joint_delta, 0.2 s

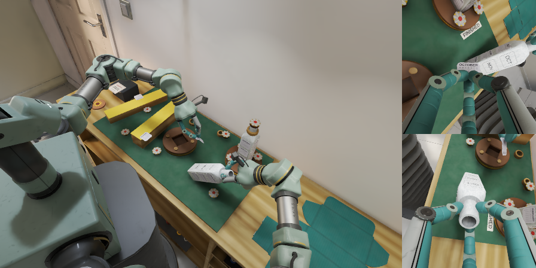R joints 89 36 -89 87 -75 82 -161, 503 -58 197, -23 65 -72, 97 9 -22, 23, tips 0 -19 146, 16 11 146, -16 11 146. L joints 91 56 -88 112 -97 69 -38, 500 161 193, 19 -55 -81, 24 -78 58, 0, tips 0 7 147, 7 -4 147, -8 -5 148. Torso joints 326. Base. Camera 179 -366 898, 36 55 -75, 86 -50 4

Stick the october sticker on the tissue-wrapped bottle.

R500499500499501500499485t502518491i476486485m524487485 L438506540574493361399499t500496498i495502497m507505496 B500500500
